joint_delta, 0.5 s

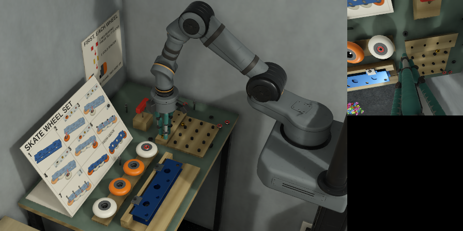R joints 16 -17 48 113 -6 22 -38, 554 -32 79, -1 -1 -100, 58 -82 0, 17. Torso joints 913. Base. Camera -27 1135 1304, 32 -68 -66, -90 -43 1

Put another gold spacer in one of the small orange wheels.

R407454514403485596727483
